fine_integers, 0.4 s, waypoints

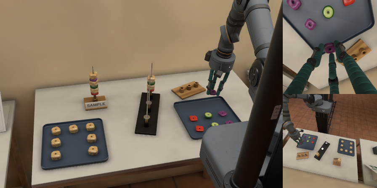R 622 -95 91, 11 3 -99, -22 98 1, 33. Base. Camera -481 524 939, 79 -20 -58, -23 -97 2
62172,-9493,9051,-3316,30094,285,3335,0,0,0

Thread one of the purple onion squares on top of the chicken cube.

65821,-1347,14945,-3194,30154,261,2807,-3,-3,0
